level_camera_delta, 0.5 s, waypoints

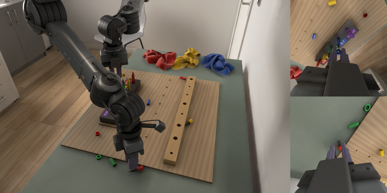R -50 567 441, -1 100 0, -36 0 93, 22. L -119 458 744, 0 100 0, -98 0 -22, 14. Base. Camera 1426, -1 59 81, 100 1 0

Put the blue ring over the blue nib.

R498520501500502500500 L500519500500500500486
